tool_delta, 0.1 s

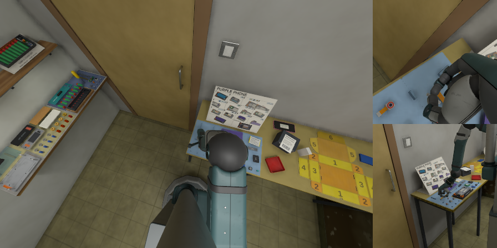R 93 869 274, -1 100 -5, 5 5 100, 0, tips 18 37 107, 20 52 107, 6 44 67. Base. Head 100 66. Camera 908, 0 91 41, 100 0 0

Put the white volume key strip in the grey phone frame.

R499500500500500500500t501504498i500498500m500501499 B500500468 E499500
